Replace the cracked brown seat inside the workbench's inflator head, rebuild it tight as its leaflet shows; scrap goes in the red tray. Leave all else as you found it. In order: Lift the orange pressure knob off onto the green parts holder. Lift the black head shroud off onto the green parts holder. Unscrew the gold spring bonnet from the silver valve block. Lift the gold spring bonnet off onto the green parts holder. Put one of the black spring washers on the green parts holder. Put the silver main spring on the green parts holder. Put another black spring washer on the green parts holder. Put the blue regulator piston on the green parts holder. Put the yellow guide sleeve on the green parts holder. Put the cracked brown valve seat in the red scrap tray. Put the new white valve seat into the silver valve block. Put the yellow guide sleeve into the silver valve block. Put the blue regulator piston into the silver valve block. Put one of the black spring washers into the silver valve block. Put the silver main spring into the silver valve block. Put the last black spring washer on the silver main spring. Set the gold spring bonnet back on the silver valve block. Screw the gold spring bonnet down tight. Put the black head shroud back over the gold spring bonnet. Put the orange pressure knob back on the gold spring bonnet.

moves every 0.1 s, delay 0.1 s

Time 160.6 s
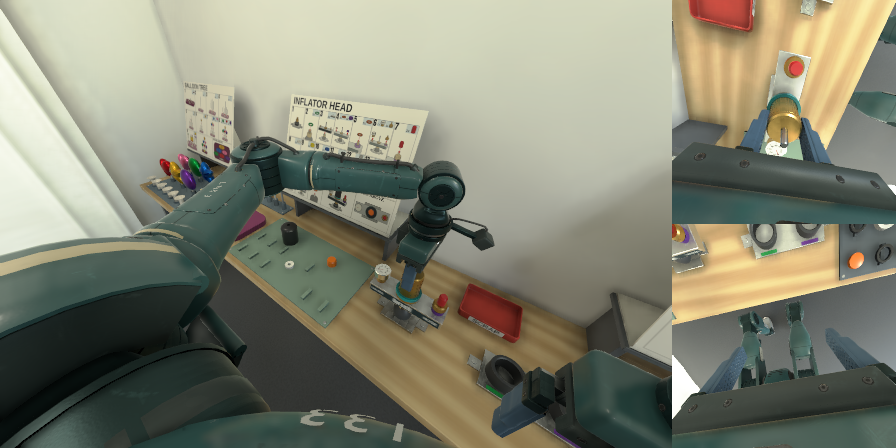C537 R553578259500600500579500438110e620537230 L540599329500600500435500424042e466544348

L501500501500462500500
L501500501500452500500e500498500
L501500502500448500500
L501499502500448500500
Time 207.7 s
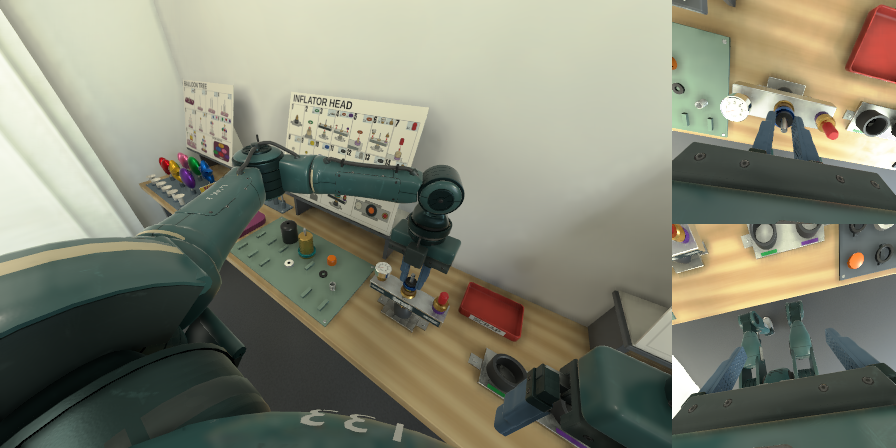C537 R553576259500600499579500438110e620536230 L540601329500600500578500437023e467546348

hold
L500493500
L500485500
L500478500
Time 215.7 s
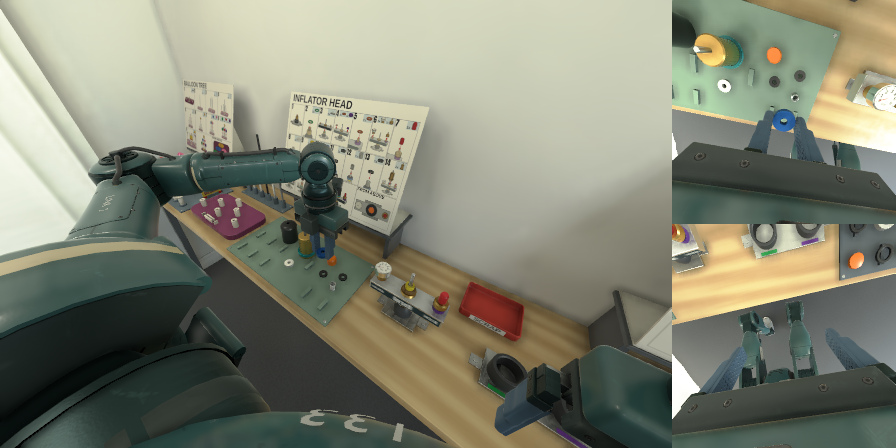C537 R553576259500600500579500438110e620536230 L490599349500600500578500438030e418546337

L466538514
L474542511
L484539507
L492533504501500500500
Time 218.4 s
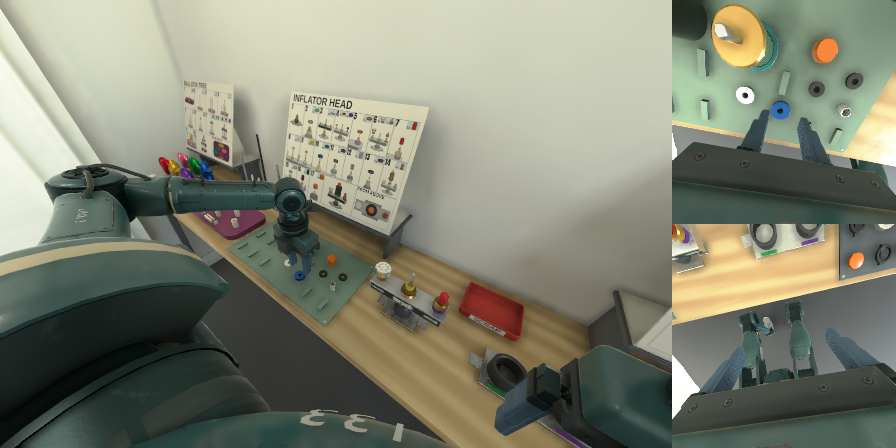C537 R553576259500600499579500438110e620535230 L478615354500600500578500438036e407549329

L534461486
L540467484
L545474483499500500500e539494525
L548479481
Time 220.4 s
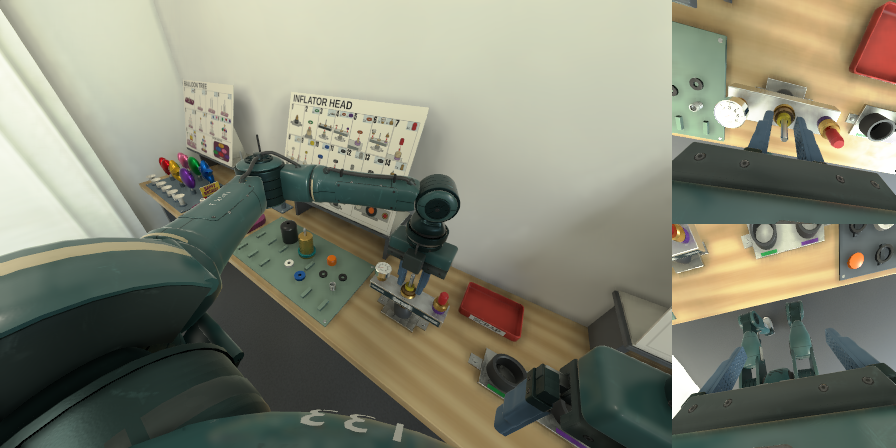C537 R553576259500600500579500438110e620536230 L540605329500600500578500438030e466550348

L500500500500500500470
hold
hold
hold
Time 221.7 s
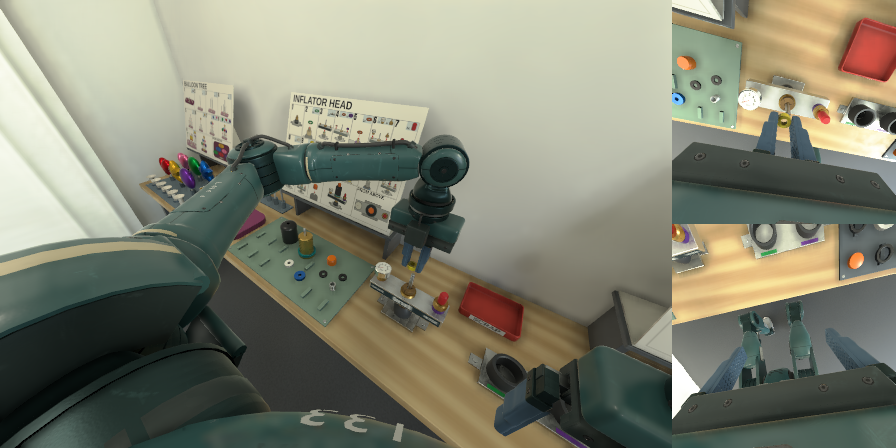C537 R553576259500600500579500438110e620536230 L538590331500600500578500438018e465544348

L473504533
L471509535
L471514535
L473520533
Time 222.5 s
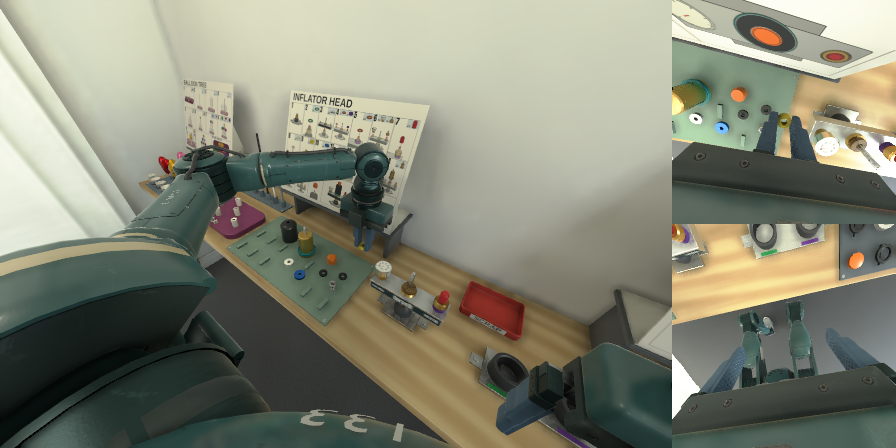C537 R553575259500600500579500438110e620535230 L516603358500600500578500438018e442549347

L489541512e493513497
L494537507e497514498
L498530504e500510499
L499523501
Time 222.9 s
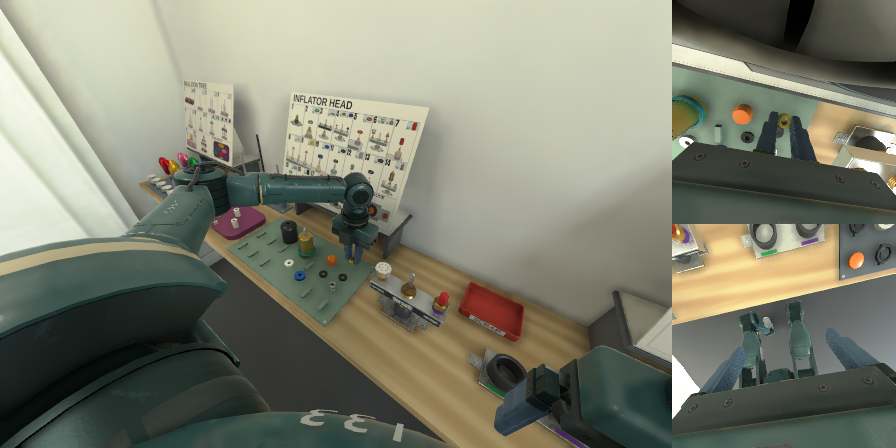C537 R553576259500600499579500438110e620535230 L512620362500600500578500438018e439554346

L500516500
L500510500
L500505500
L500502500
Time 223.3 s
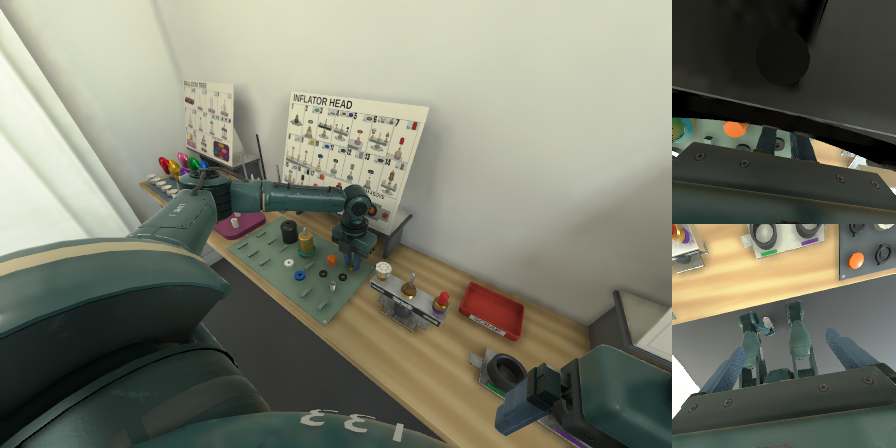C537 R553576259500600500579500438110e620535230 L512626363500600500578500438018e439557345

hold
hold
L500500500
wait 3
L500500500500500500512
hold
hold
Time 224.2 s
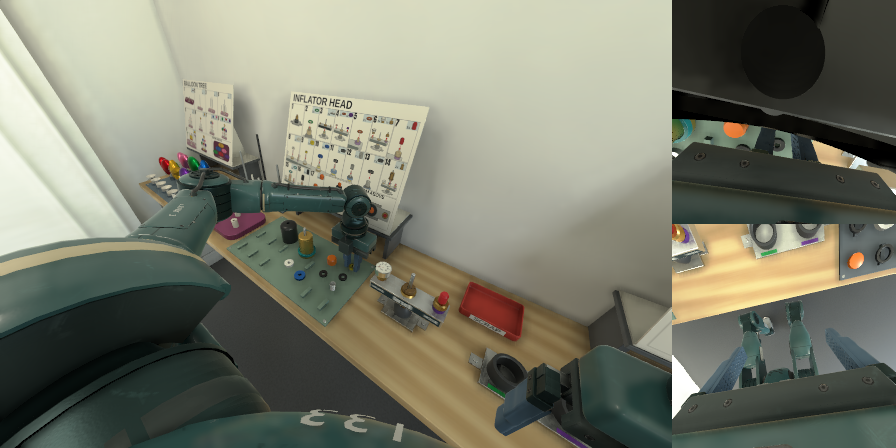C537 R553576259500600499579500438110e620535230 L512626363500600500578500438025e439557345

hold
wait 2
L500493500
L501485500
L502473498
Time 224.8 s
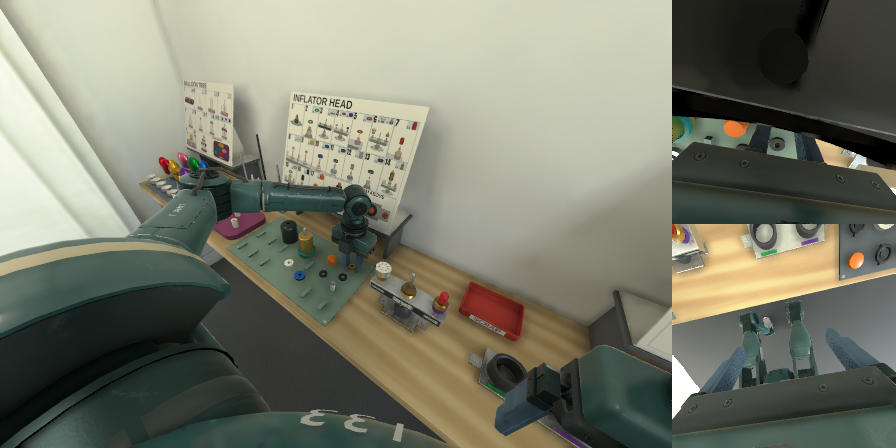C537 R553576259500600499579500438110e620535230 L512625363500600500578500438030e439557345

L504463495500500500507
L509456489
L515454482
L521458474e518483505
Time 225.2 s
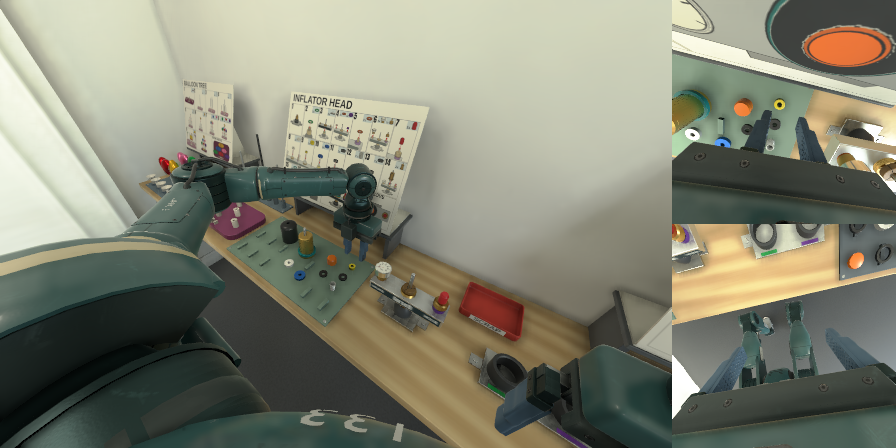C537 R553576259500600499579500438110e620535230 L514610360500600500578500438037e440552346

L526465469
L530473464
L533480462
L532488462
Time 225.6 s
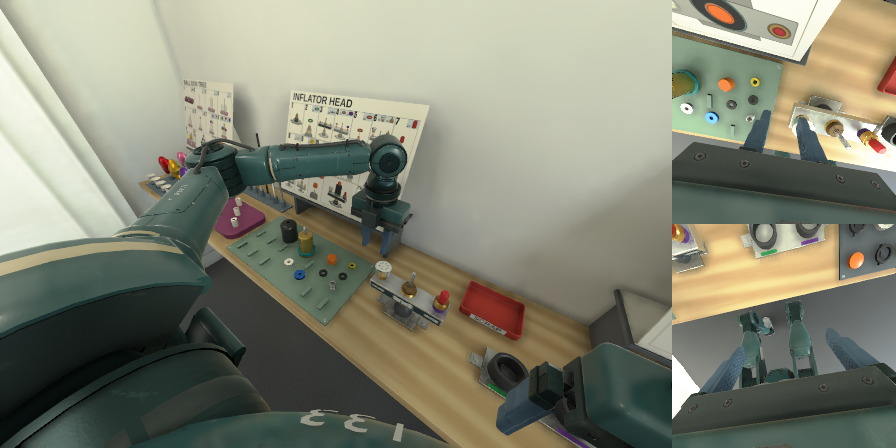C537 R553575259500600499579500438110e620535230 L525594347500600500578500438037e449545348

L530494464
L525500471
L519507478
L510520488e510505500
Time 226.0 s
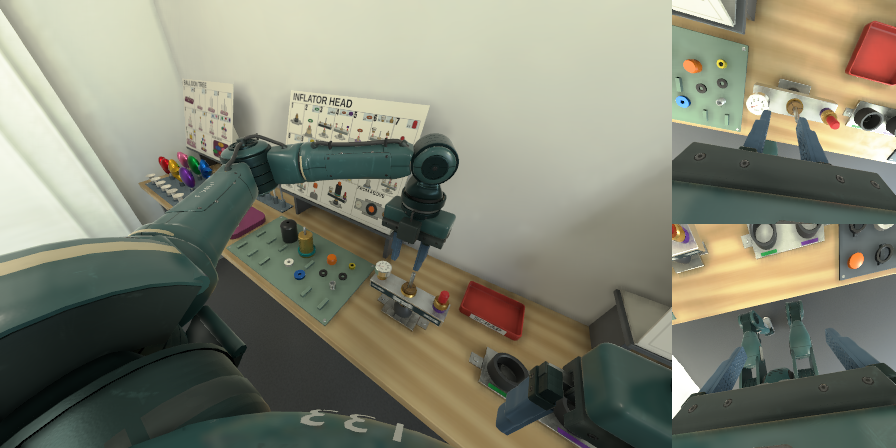C537 R553575259500600499579500438110e620535230 L537590332500600501578500438037e464544348

L503530497
L500530501
L500524500
L500515500
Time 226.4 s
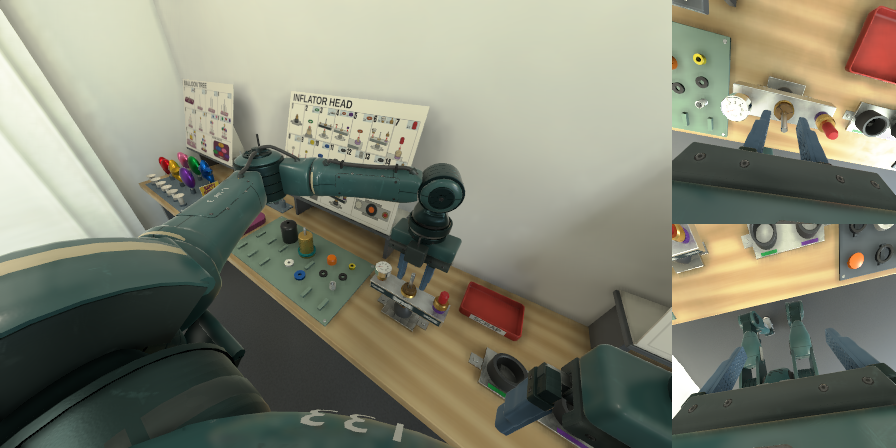C537 R553576259500600499579500438110e620535230 L540602329500600500578500438037e467549348

L500508500
hold
hold
L500500500500500500477
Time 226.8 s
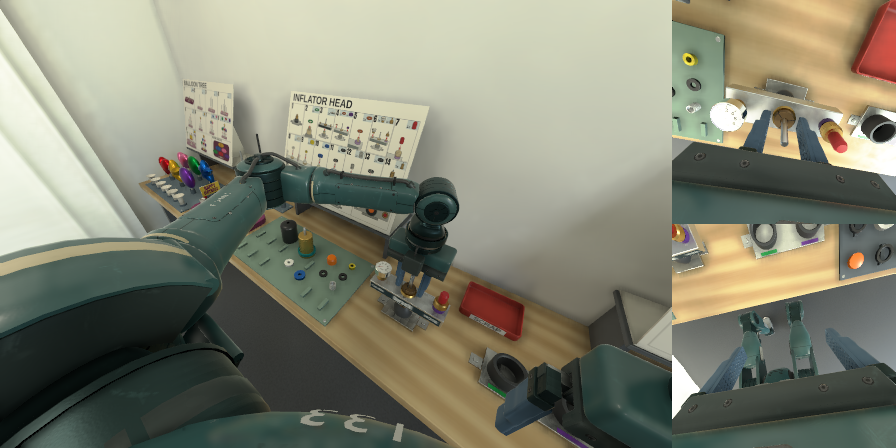C537 R553576259500600499579500438110e620535230 L540606329500600500578500438037e466551348

hold
hold
hold
hold
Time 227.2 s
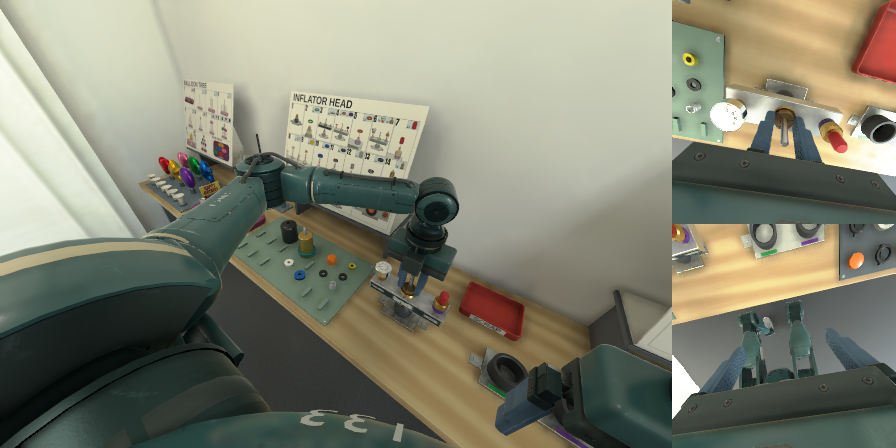C537 R553576259500600499579500438110e620535230 L540606329500600500578500438026e466551348

hold
L500489500
L500477500
L500464500
L501459500
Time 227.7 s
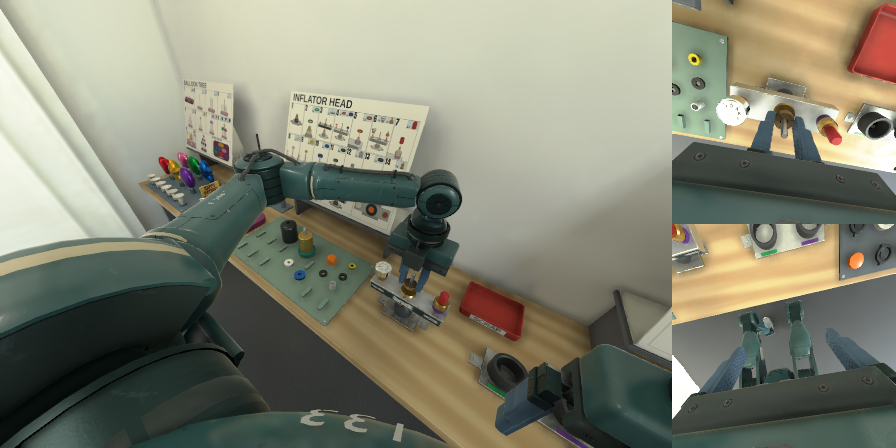C537 R553576259500600499579500438110e620535230 L540601329500600500578500438026e466549348

L510469500
L522485501
L535497502
L544502502e539495490
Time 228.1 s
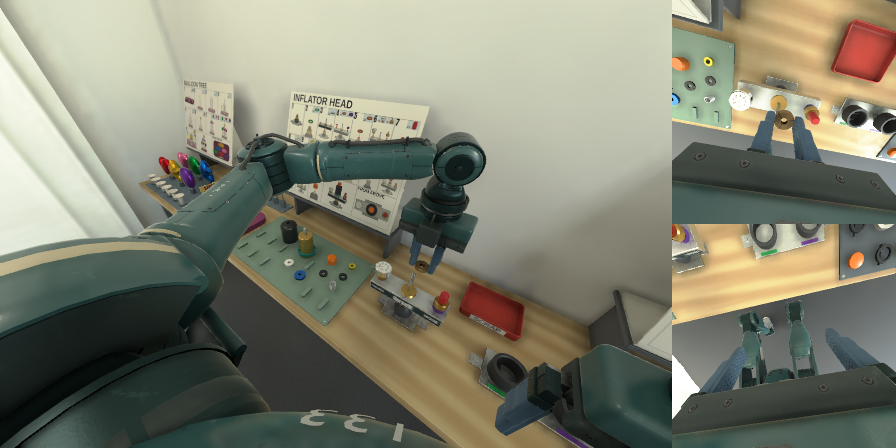C537 R553576259500600499579500438110e620535230 L545588329500600500578500438026e472543347

L548507502
L548511502
L546517502
L544521502500500499500
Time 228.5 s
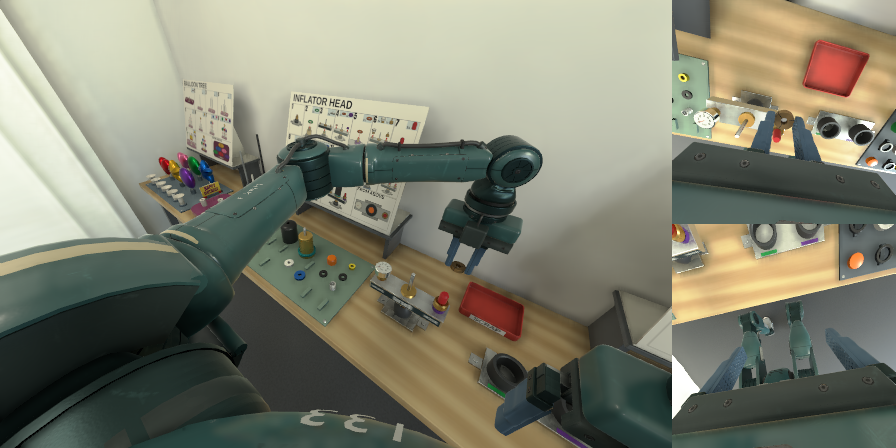C537 R553576259500600499579500438110e620535230 L564591330499600500578501438026e490543341

L541526502
L537531502
L531538502
L524542501
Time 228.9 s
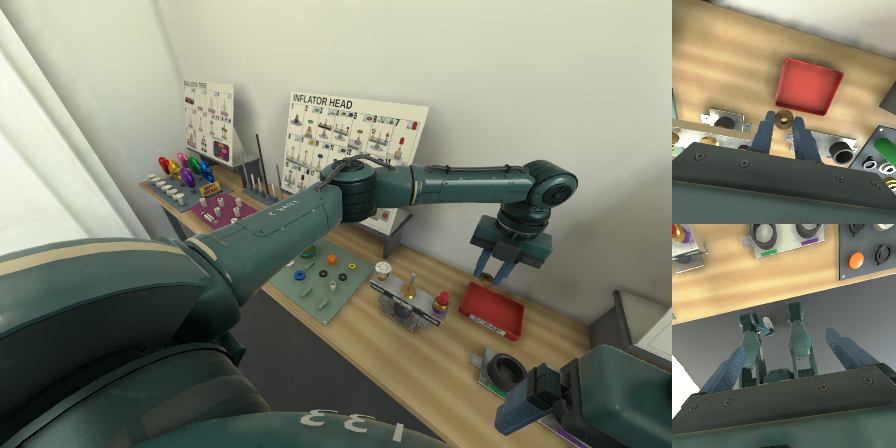C537 R553576259500600499579500438110e620535230 L582601331500600499578500438026e507548331

L515542501
L507539501
L502533501
L501526501
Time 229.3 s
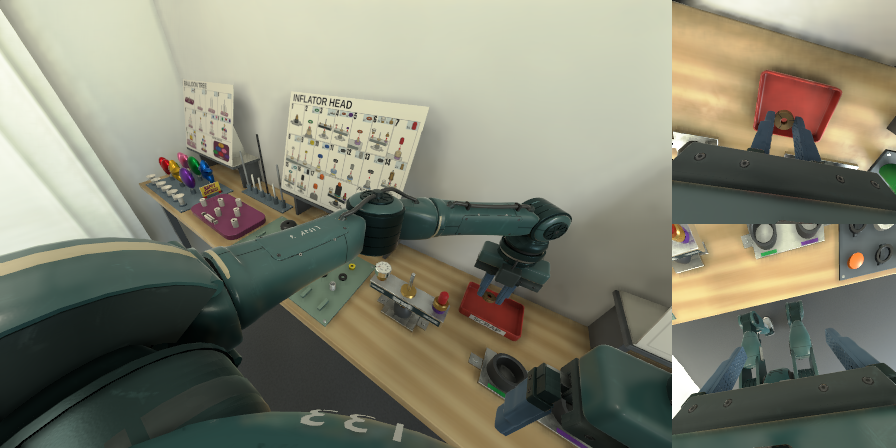C537 R553576259500600499579500438110e620535230 L589619331500600500578500438026e514557323

L501517501
L500510500
Le501499500
hold
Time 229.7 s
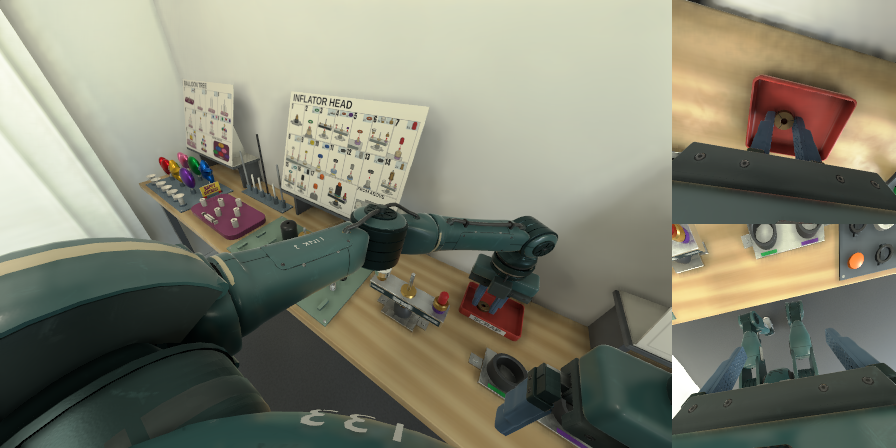C537 R553576259500600500579500438110e620535230 L590626331500600500578500438026e515561321

hold
hold
L500500500
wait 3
L500500500500500500511
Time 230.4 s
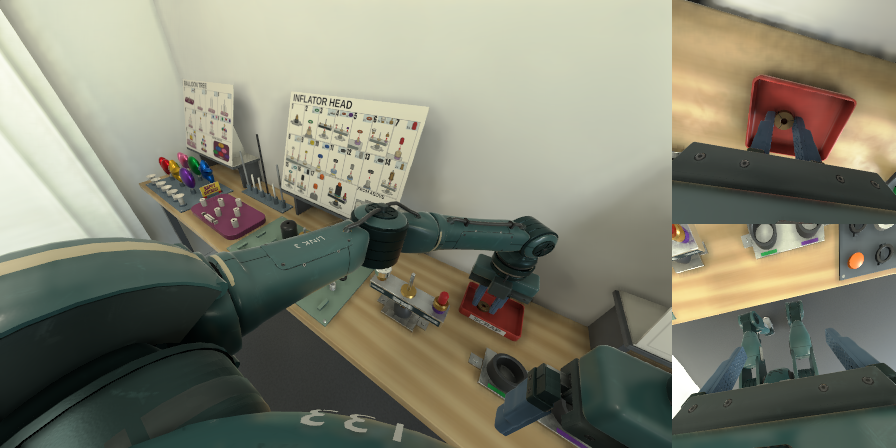C537 R553576259500600499579500438110e620535230 L590626331500600500578500438026e515560321

hold
hold
hold
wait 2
L500491500
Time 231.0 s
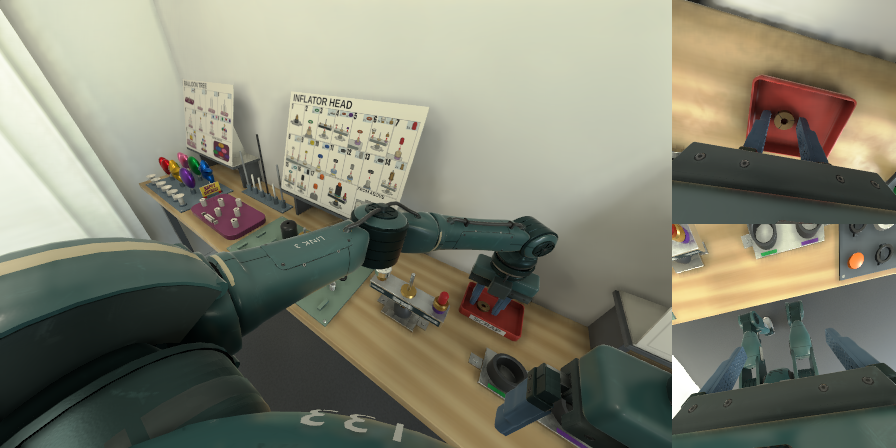C537 R553576259500600500579500438110e620535230 L590626331500600500578500438037e515560321

L498480499
L490469497
L480463496
L469463499
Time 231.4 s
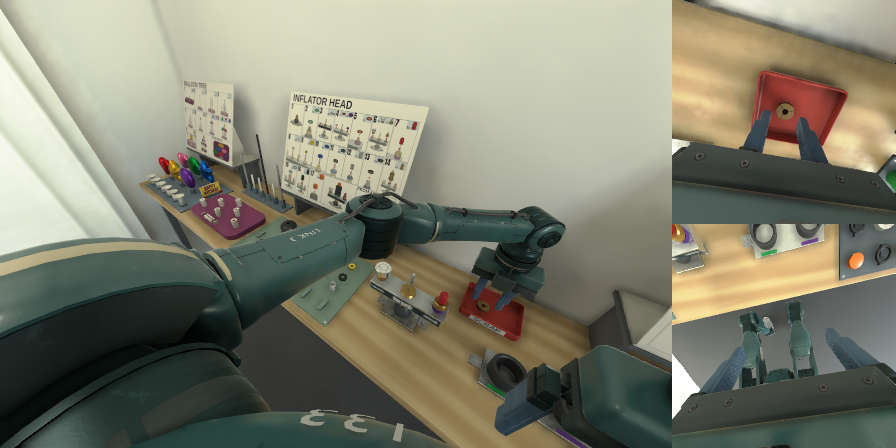C537 R553576259500600500579500438110e620535230 L588619330500600500578500437037e512557325

L461468503e463484531
L456474508e459485529
L452478510
L451483512
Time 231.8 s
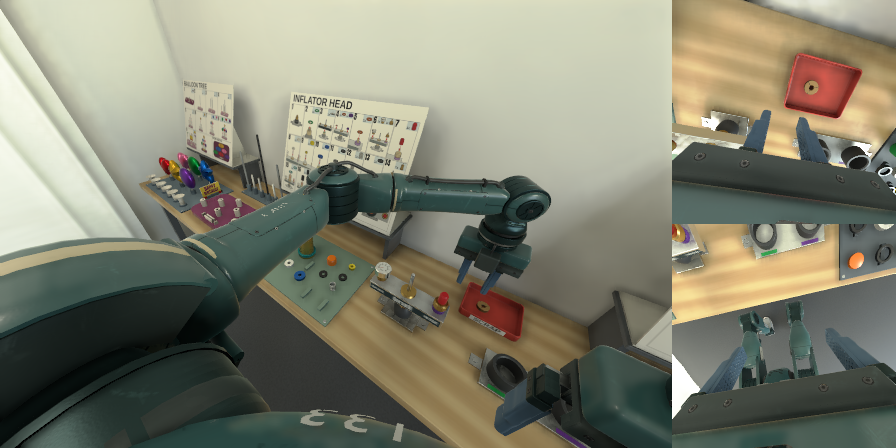C537 R553576259500600500579500438110e620536230 L572605332501600501578500438037e496550338

L450486513
L450489514
L450491515
L450494516e451494508
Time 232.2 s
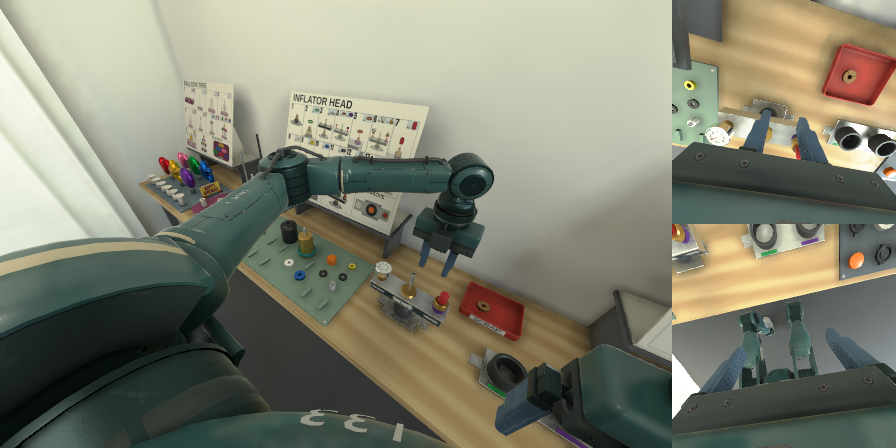C537 R553576259500600500579500438110e620535230 L551598337501600500578500438037e475548346

L449496516
L449497517
L450499517
L450501517
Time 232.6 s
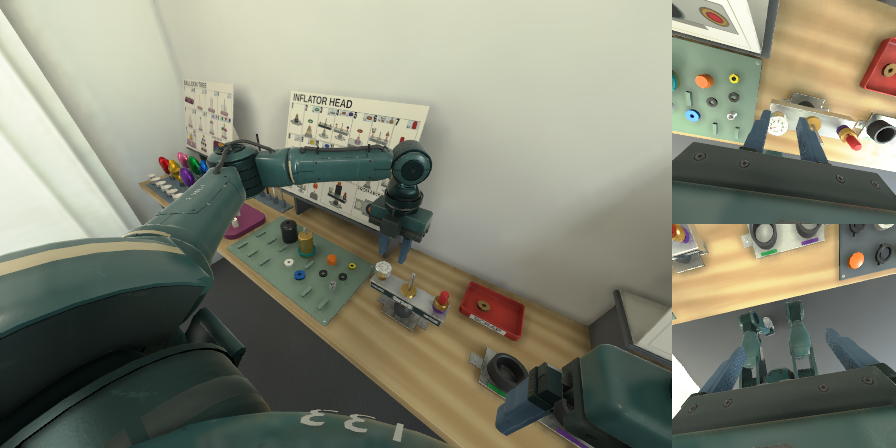C537 R553575259500600499579500438110e620535230 L529596344501600500578499438037e453546348

L450502517
L450504518
L451506518
L451508518e458498482
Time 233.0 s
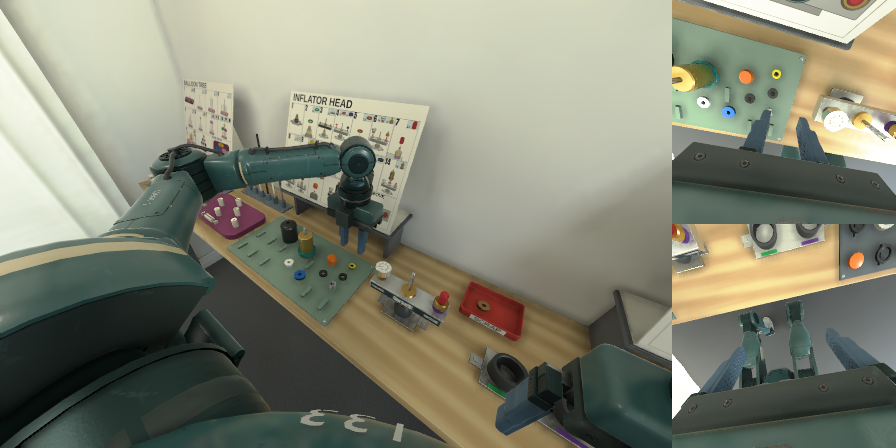C537 R553575259500600500579500438110e620535230 L508596352501600500578499438037e432547344

L452510518e461497480
L453513518
L453518517501500501500
L455522517
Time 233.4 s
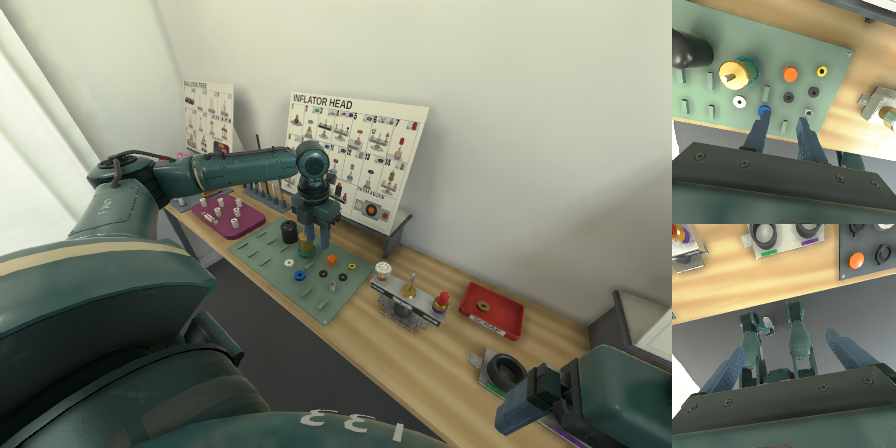C537 R553576259500600500579500438110e620536230 L487601360500600499578499438037e415547335

L459525516
L469528512
L479528509
L488524505
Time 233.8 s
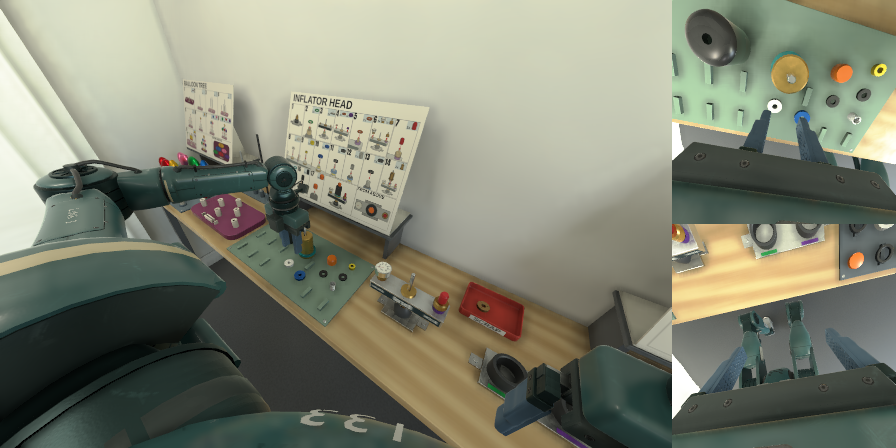C537 R553576259500600500579500438110e620536230 L470612366500600500578500437037e405548328

L495518502
L499510500
L500503500
hold
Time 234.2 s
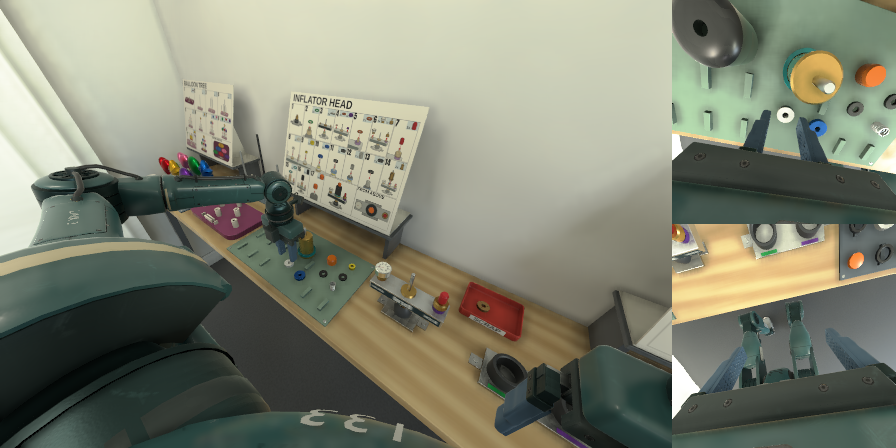C537 R553576259500600499579500438110e620535230 L466620368500600500578500438037e404549327

hold
L500507498
L501514496
L501514497
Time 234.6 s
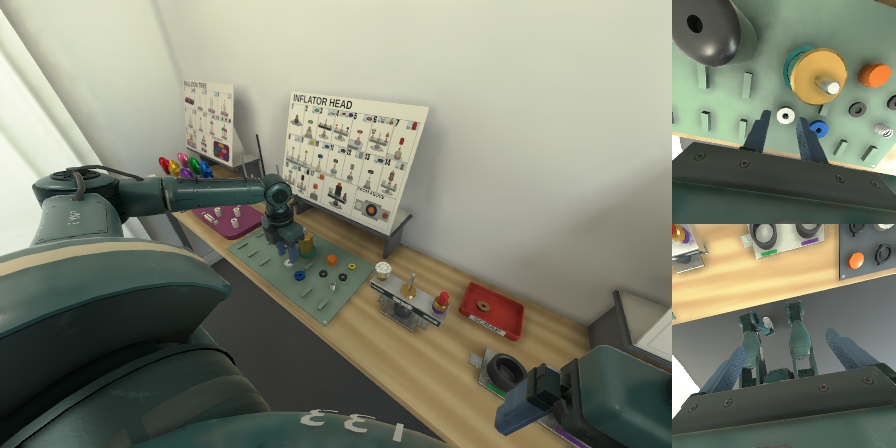C537 R553576259500600500579500438110e620535230 L466622367500600500578500438037e404549327

L500510500
L500506500
L500503500
hold
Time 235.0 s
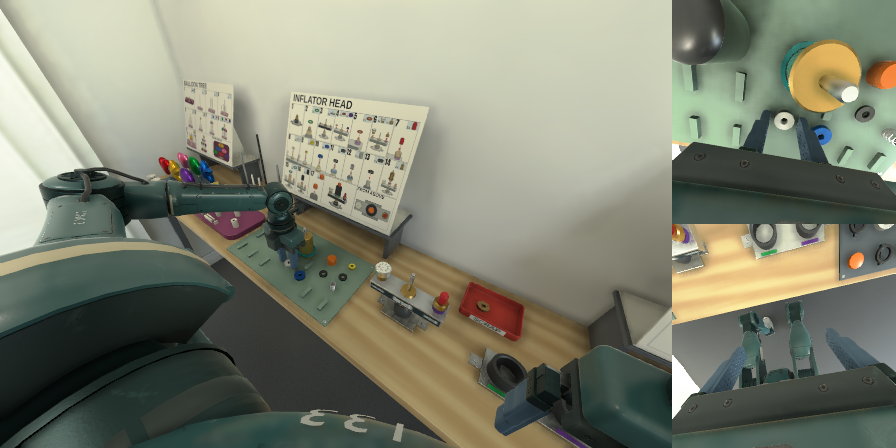C537 R553576259500600499579500438110e620535230 L467626366500600500578500437037e405550328

hold
L500500500500500500477
hold
hold
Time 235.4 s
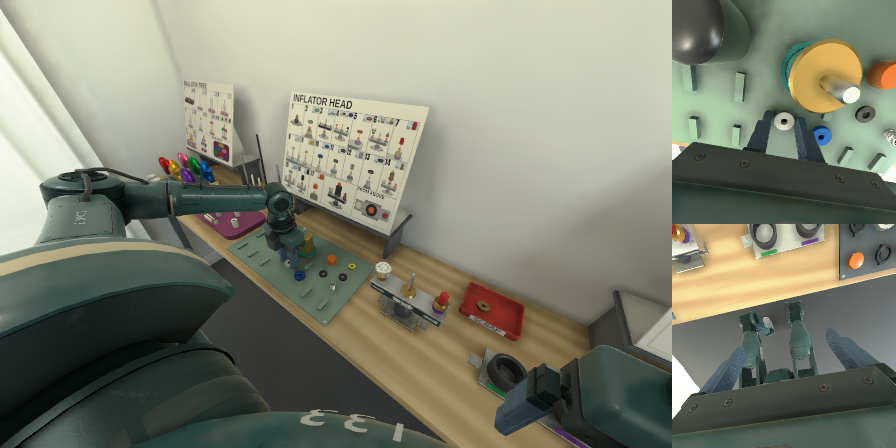C537 R553576259500600499579500438110e620535230 L467626367500600500578500437027e405550328

hold
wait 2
L500496500
L500489500
L502479499
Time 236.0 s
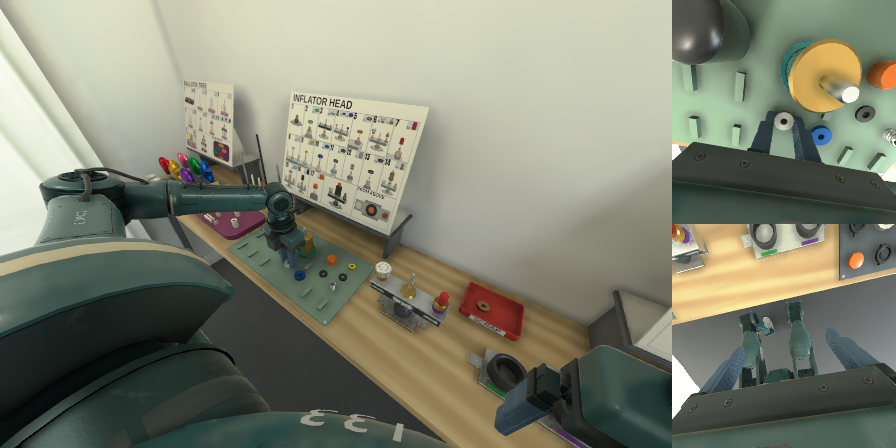C537 R553576259500600499579500438110e620535230 L467626367500600500578500437026e405550328

L505471497
L513465493
L521461489
L529464486
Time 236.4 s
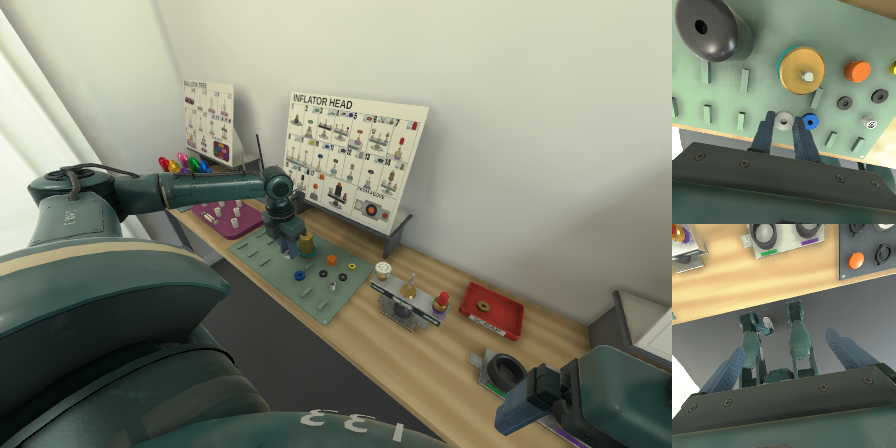C537 R553576259500600499579500438110e620536230 L469614365500600500578500438026e404548327

L534469483
L537475481e522496518
L540479480e526495520
L542483479e530496521
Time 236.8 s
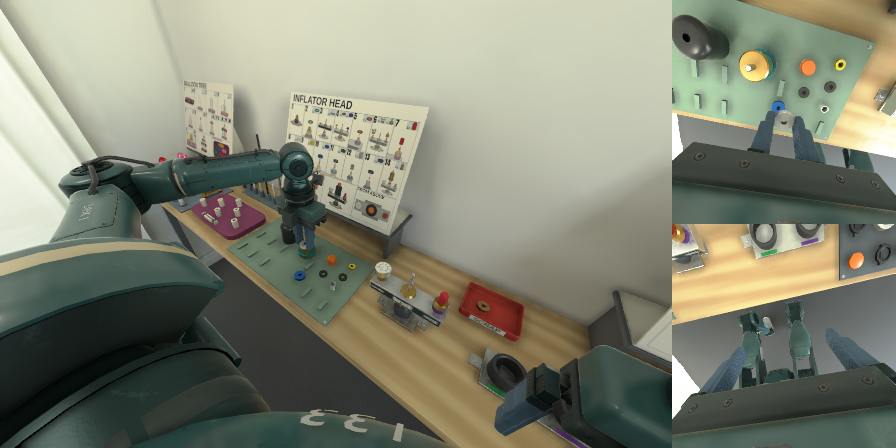C537 R553576259500600499579500438110e620536230 L483600358500600500578501438026e412548333

L542485479
L543487479
L544490478499500499500
L544492478
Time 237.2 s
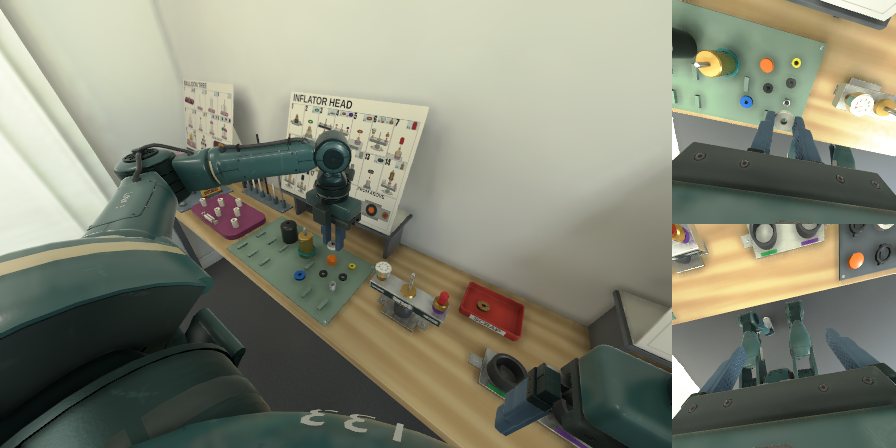C537 R553576259500600499579500438110e620535230 L501593349499600501578501438026e427546342

L544493478
L544495478e545495510
L544497478e546493506
L542499479
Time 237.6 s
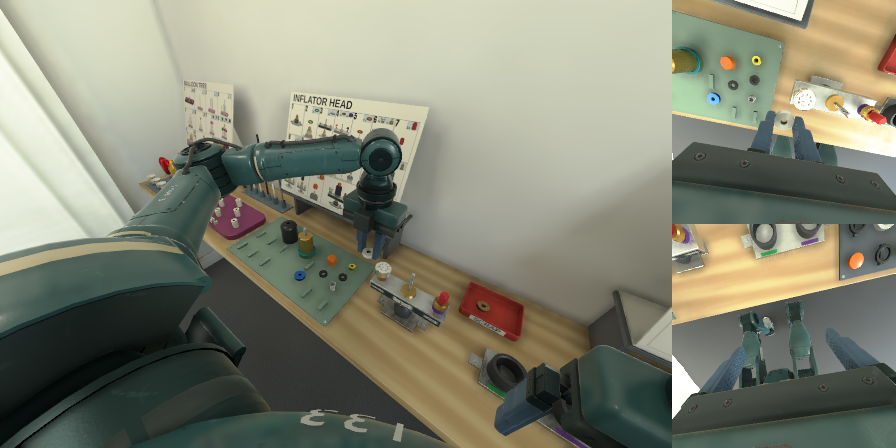C537 R553576259500600499579500438110e620536230 L520590339500600500578500438026e446545348

L538501481
L531502484
L523506488
L513510494
